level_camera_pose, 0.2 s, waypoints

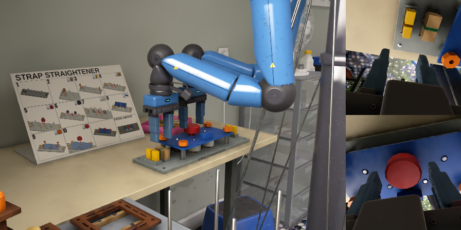R 65 319 1211, 0 100 0, 70 0 71, 72. L -32 310 1025, 0 100 0, 70 0 71, 42. Base. Camera 404, 0 24 97, 100 0 0
R516580553500600500570500571072 L492578506500600500570500571042 B500500500

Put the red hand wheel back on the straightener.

R516577561500600500570500571072
